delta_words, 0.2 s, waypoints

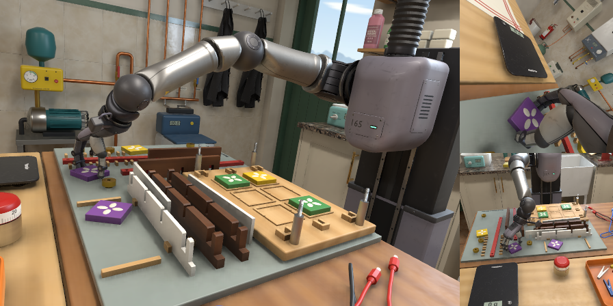R -273 234 631, -1 100 1, -89 -1 45, 52, tips 14 7 105, 17 72 106, 3 72 106, -9 34 55. Base. Camera 261, 3 25 97, 99 -12 0

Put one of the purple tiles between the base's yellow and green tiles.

R right 0 tipaway 0 close 15t500510500i500495499m501496499r500500500 B500500500
